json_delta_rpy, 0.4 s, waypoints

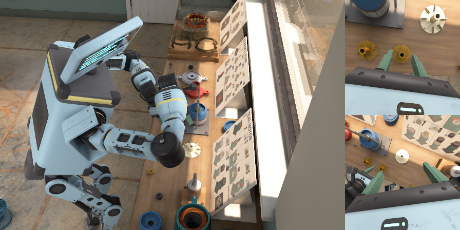R 447 -204 285, 33 5 -94, 12 -99 -1, 107. L 430 -21 84, 33 -22 -92, -56 -83 0, 50. Base. Camera -12 -1265 1360, 26 68 -68, 93 -36 0

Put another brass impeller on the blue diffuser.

{"right": {"position": {"x": -0.6, "y": -0.5, "z": -0.3}, "rotation": {"roll": -0.1, "pitch": 0.3, "yaw": 0.0}}, "left": {"position": {"x": -1.4, "y": -2.3, "z": -58.8}, "rotation": {"roll": 0.0, "pitch": 0.0, "yaw": -0.5}}}
